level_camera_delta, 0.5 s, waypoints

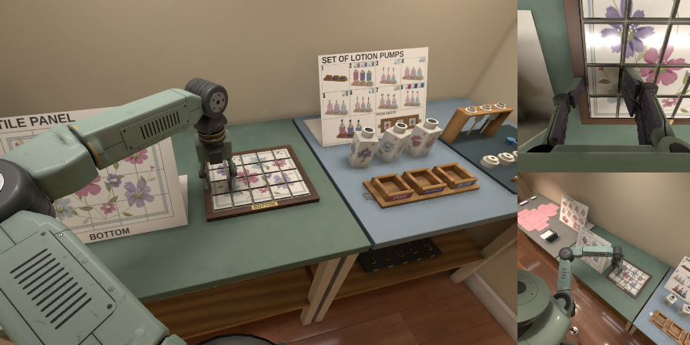R -110 470 476, 0 100 0, 97 0 23, 60. Base. Camera 512, 0 68 74, 100 0 0

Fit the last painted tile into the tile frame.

R531416518500500500560 B500500500
